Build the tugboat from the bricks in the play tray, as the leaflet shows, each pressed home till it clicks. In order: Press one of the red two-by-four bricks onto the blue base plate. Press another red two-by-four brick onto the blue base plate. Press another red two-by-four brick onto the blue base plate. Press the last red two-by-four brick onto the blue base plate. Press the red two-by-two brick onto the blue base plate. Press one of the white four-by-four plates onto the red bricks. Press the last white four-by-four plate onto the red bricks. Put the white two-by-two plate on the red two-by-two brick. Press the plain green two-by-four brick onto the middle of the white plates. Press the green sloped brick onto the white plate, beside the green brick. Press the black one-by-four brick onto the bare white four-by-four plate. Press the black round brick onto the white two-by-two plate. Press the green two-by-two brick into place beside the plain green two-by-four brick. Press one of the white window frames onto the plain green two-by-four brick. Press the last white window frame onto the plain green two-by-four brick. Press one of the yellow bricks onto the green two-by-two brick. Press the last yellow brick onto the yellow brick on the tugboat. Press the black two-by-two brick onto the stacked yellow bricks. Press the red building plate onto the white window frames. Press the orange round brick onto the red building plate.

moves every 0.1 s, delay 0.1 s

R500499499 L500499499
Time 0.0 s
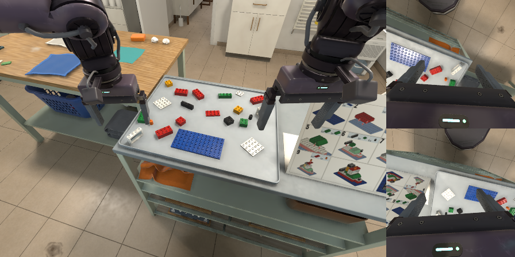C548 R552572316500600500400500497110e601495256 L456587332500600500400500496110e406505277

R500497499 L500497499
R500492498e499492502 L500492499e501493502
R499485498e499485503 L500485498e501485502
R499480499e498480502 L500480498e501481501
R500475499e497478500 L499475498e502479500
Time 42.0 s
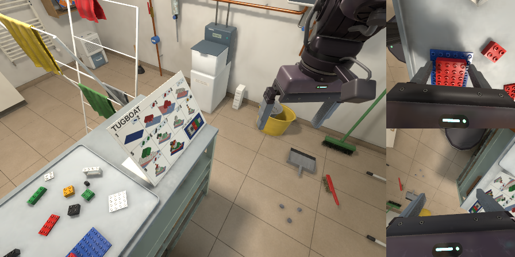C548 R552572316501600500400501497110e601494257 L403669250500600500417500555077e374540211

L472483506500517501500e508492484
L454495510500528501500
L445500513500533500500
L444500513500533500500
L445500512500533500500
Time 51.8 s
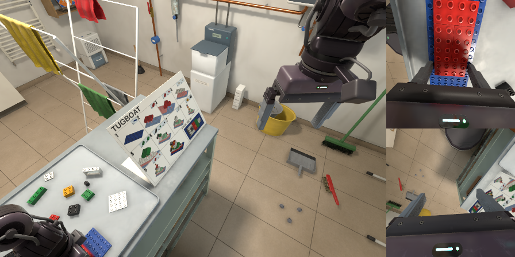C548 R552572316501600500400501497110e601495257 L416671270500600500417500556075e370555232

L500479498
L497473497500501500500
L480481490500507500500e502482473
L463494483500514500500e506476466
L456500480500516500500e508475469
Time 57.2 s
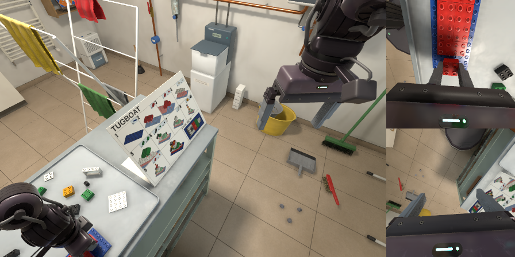C548 R552572316501600500400501497110e601494256 L421664277500600500417500556030e370558236

L500500499
L501500500
L501500500
L500505500
L500510499500500501500
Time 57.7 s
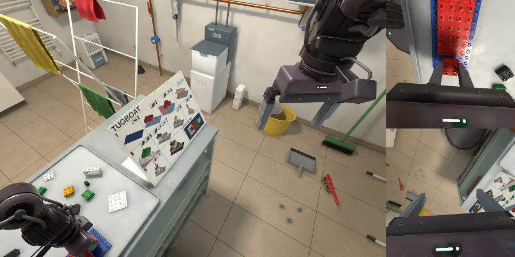C548 R552572316501600500400501497110e601494257 L421664277500600500417500556030e370558237

L500511499
L501510499
L501508499
L500505499
L498501498
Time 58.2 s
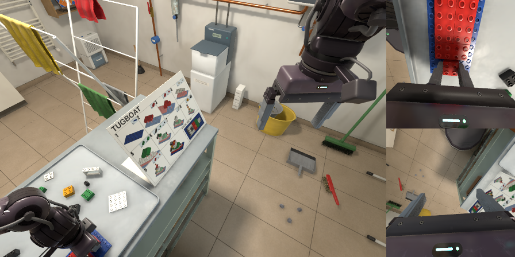C548 R552572316501600500400501497110e601495257 L421670277500600500417500556030e370561239

L496501497
L499501495
L503501495
L501501499
L498502503500500499500
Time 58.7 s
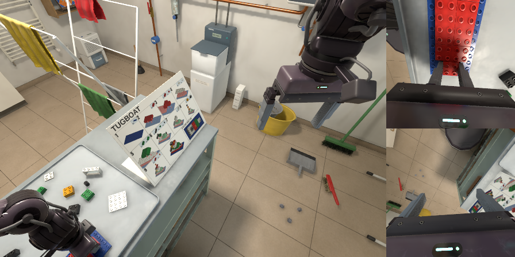C548 R552572316501600500400501497110e601494257 L421670276499600500417499556030e370560238

L498506502
L500510500
L500509500
L500507500
L500504500
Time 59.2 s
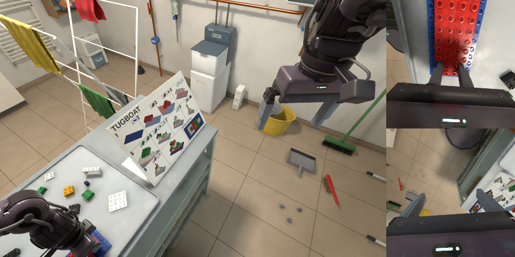C548 R552573316500600500400500497110e600495258 L420671277500600500417500556030e370561239

L500501500
L500500500
hold
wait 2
L500500500500500500540
L500500500500500500540
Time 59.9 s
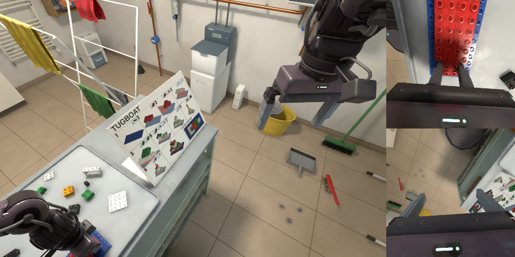C548 R552572316501600500400501497110e601494257 L420671276500600500417500556030e370560239

L500500500500500500540
L500500500500500500540
L500500500500500500540
L501500499500500500532
hold
hold
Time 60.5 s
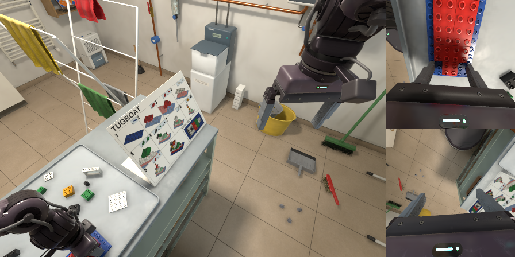C548 R552572316501600500400501497110e601494257 L420671277500600500417500556071e370560239

hold
hold
hold
L500498499
L501495500
L501491500
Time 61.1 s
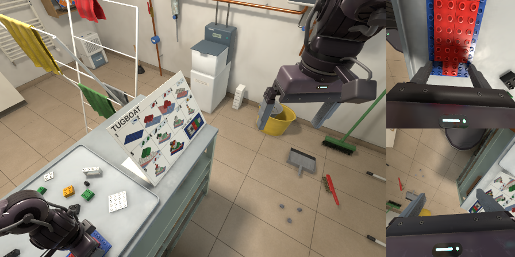C548 R552572316501600500400501497110e601494257 L420671276500600500417500556078e370560238

L502485506500504500500
L505480516500509500500
L508482525500513500500
L510488531500517501500e505511528
L510494534500519501500e507511533
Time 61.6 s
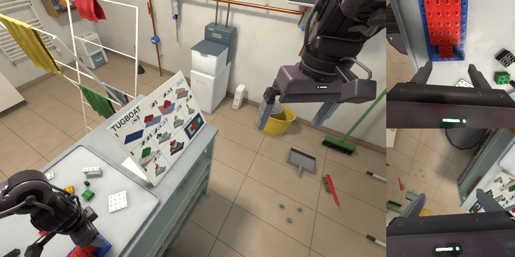C548 R552572316501600500400501497110e601495257 L423663285500600500427500568078e370561242

L511497535500518500500
L510499533500518500500
L510499532500518500500
L509499528500515500500
L507499523501512500500
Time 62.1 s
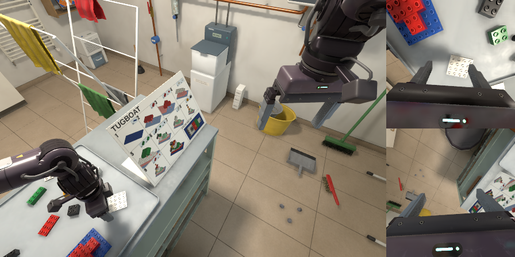C548 R552572316501600500400501497110e601494256 L428661304500600500455500589078e375567258

L505499517501509500500
L504499510500506500500
L503499505500503500500
hold
hold
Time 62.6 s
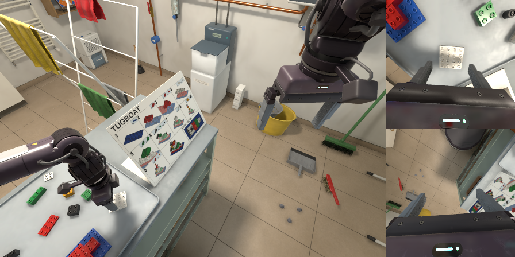C548 R552572316501600500400501497110e601494256 L430661311500600500467500594078e379569265

hold
hold
L500500499
L499500499
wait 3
L501503499
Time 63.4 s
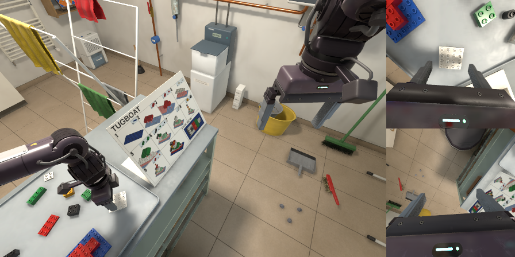C548 R552572316501600500400501497110e601494256 L430662311500600500467500594078e379569265

L501508499
L500515499
L500520499
L500520498
L501516499
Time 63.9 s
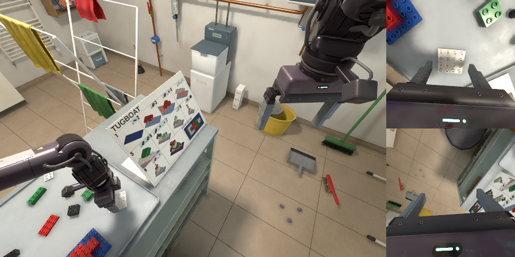C548 R552572316501600500400501497110e601494256 L430668311500600500467500594078e380571265

L501511499
L500506499
L500502499
hold
hold
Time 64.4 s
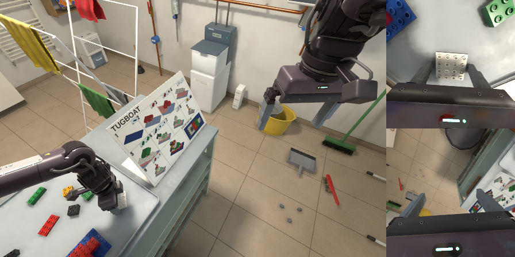C548 R552572316501600500400501497110e601494256 L430674311500600500467500594078e381573266

L500499499500500501460
L500499499500500501460
L501499499500500500460
hold
L500500499501500500460
L500500499501500500490
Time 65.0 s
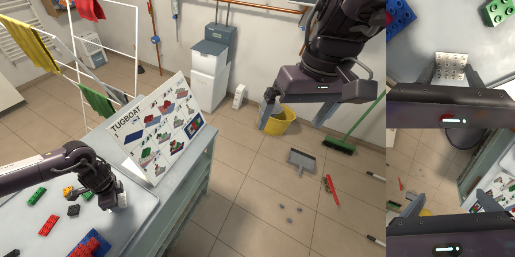C548 R552572316500600500400500497110e601494256 L430674311500600500467500594063e381573266

L500500499500500500490
L500500499500500500490
hold
L500499499
L500496499
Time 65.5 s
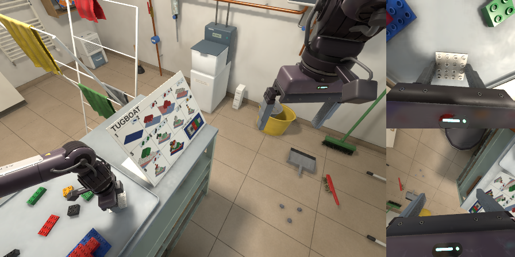C548 R552572316500600500400500497110e601494256 L430674311500600500467500594063e381573266

L500492499
L499485495500499500500
L497476489500497500500
L492474479500493500500
L486480466500489500500
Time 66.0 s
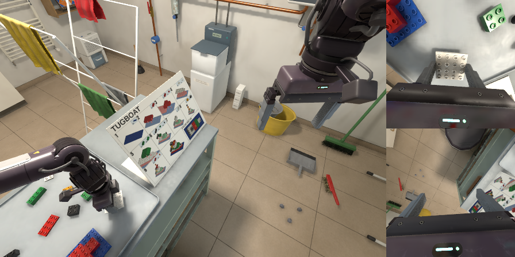C548 R552572316501600500400501497110e601494256 L429666308500600501463499593063e378570263

L483488457500487500500
L481495454500487500500
L481499454499487500500
L481500454499486499500
L481500454500486499500
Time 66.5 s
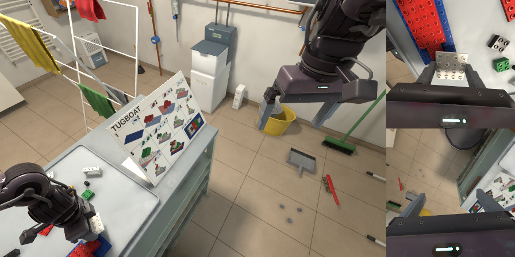C548 R552572316501600500400501497110e601495257 L419661285500600500441500581063e371560242

L482499454500486500500
L482499456500486500500
L483500458500487500500e507471463
L486501463500489500500e509478467
L489502471500491500500e508483477
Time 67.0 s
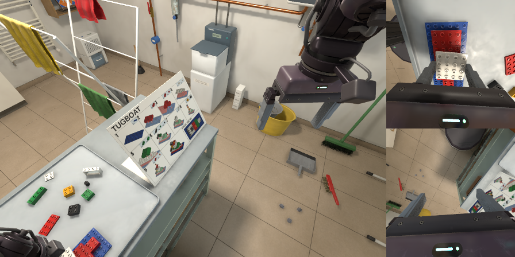C548 R552572316501600500400501497110e601495257 L408662261500600500422500563063e371544219

L492504479500494500500
L496505489500497500500
L498505495
hold
hold
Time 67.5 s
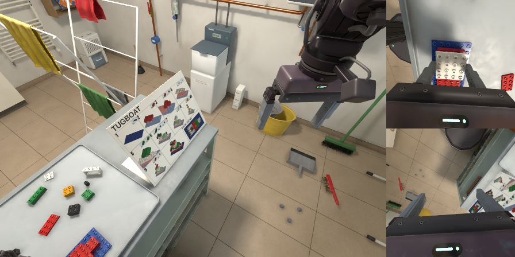C548 R552572316501600500400501497110e601494257 L405664253500600500417500556063e374538213

hold
hold
hold
L502499499
L502499500
hold
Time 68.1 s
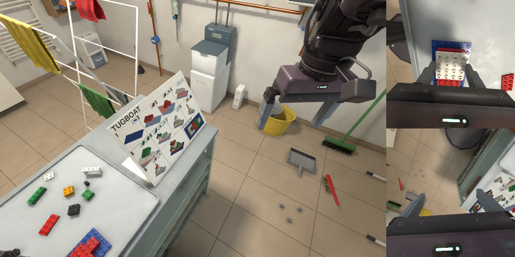C548 R552572316501600500400501497110e601494257 L405664253500600500417500556063e374538213

hold
hold
L501503499
L501507499
L500508499
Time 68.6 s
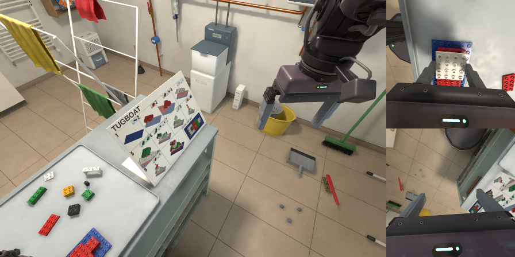C548 R552572316501600500400501497110e601494257 L405665253500600500417500556063e373539213

L501506499
L502502501
L503501502
L500501500
L497501498
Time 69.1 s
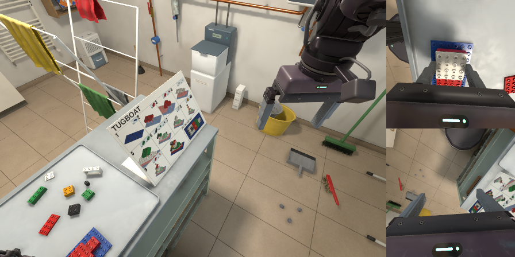C548 R552572316501600500400501497110e601494257 L405667254500600500417500556063e373540215

L500501497
L504502497
L503502500
L500503503
L500505501
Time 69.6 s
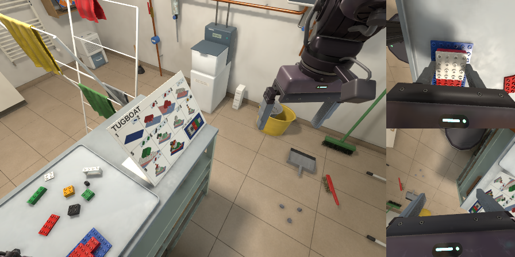C548 R552572316501600500400501497110e601494257 L405667253499600500417500556063e373540215

L501507499
L501505499
L501502499
L501501499
hold
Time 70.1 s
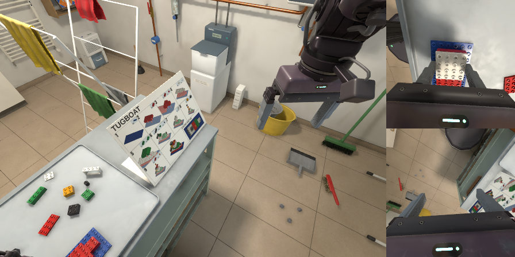C548 R552572316501600500400501497110e600494257 L405667253499600500417500556063e373540215

hold
hold
L501501499500500500513
hold
hold
hold
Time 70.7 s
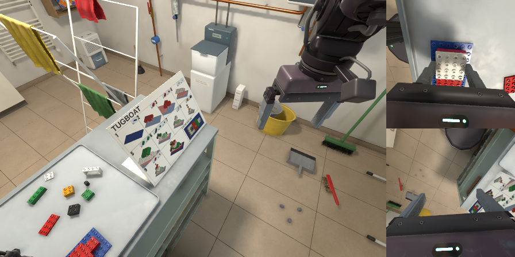C548 R552572316501600500400501497110e601494257 L405667253499600500417500556064e373540215

hold
hold
L501498498
L501495499
L501493499
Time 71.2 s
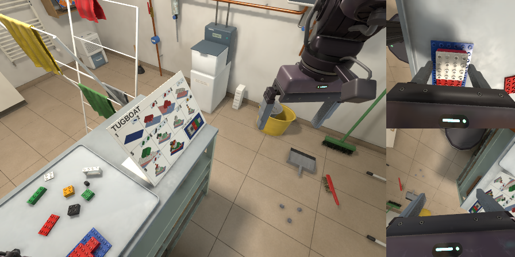C548 R552572316501600500400501497110e601494257 L405667253499600500417500556076e373540215

L500493499
L501493500
L501495500
hold
hold
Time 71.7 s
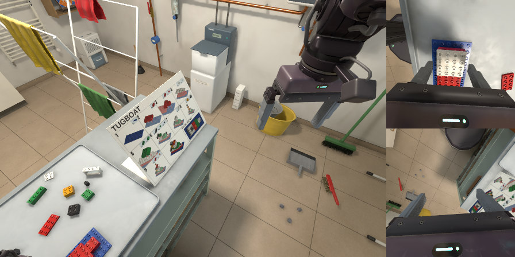C548 R552572316501600500400501497110e601494257 L405663253499600500417500556076e374538213

L501500499500500500461
hold
hold
hold
hold
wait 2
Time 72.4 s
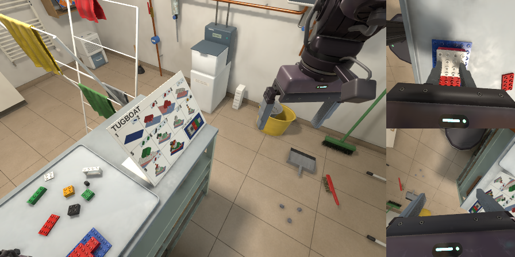C548 R552572316501600500400501497110e601494257 L405664253500600500417500556037e374538213

L501498499
hold
L501502499
L500506499
L500510499
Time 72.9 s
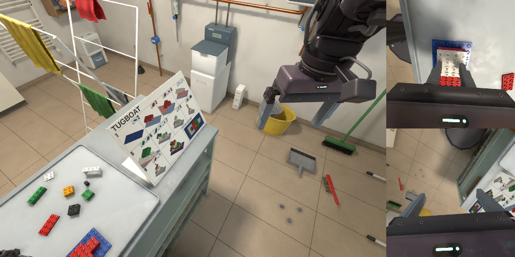C548 R552572316501600500400501497110e601494257 L405664253500600500417500556037e373538213

L500514499
L500515499499500498500
L500515499498500497500
L500513499498500499500
L500513499499500502500
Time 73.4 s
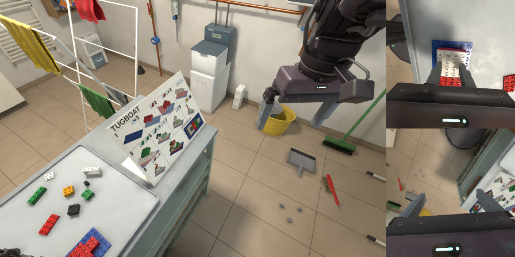C548 R552573317500600500400500497110e599495258 L404665254500600499417500556037e372539215

L500513499501500502500
L500513499503500501500
L500513499503500499500
L500513499502500498500
L500513499500500499500
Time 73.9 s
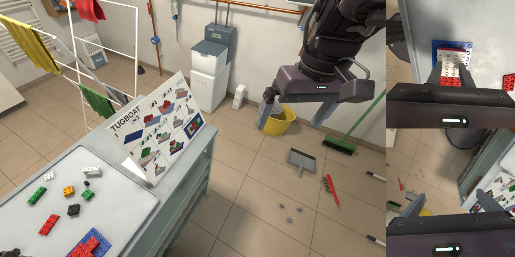C548 R552573317500600500400500497110e600495258 L404665254500600501417500556036e372539215

L500514499498500499500
L500514499499500500500
L500513499500500500500
L500504499
L500496499
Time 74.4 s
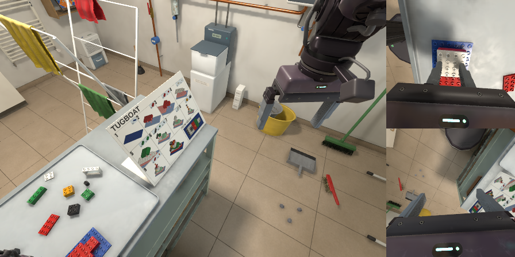C548 R552572317500600500400500497110e600494258 L404665254500600500417500556036e372539215

L500494499e502499492
Le501499495
hold
hold
L498496499501501500540
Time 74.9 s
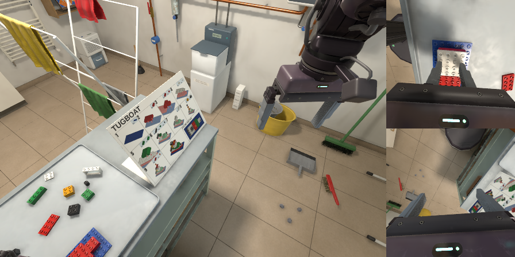C548 R552572316501600500400501497110e601494257 L405663253500600500417500556037e374538213

L492494498500502500540
L480495495500504500540
L468497492500508500540
L459499490500511500537
L453500489500512500500e506490491
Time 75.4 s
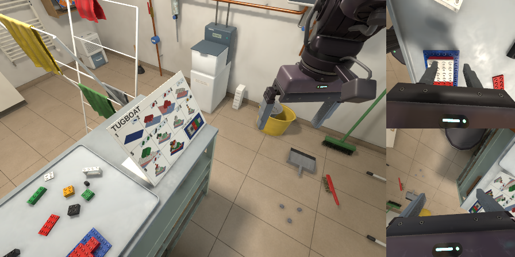C548 R552572316501600500400501497110e601494257 L394661251500600500423500564062e376533208

L450499489500512500500e505493492
L451499489500512501500
L451500488500512501500
L451500489501512500500
L453499489501512500500
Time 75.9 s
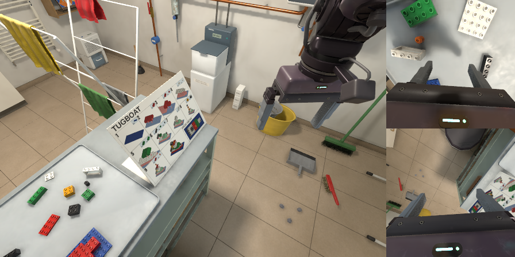C548 R552572316501600500400501497110e601495257 L366662245500600500441500580078e379529206

L457499490500511501500
L464499492500509501500
L473499494500507500500
L482499495500504500500
L490499496500503501500
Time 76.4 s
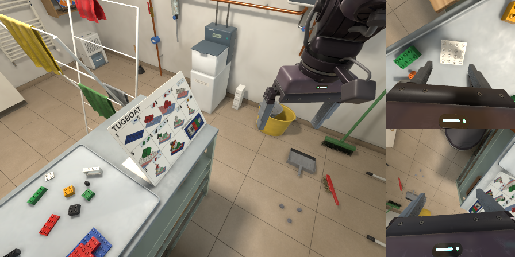C548 R552572316501600500400501497110e601495257 L345662241500600500456500590078e377530210

L496500498e499504499
hold
L501499499
hold
L501500499
L501503499
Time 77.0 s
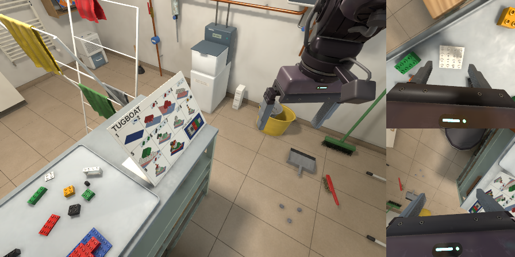C548 R552573316501600500400501497110e601495257 L343662240500600500458500591078e377531209

L500508499
L500515500
L499519499
L500519499
L501516499
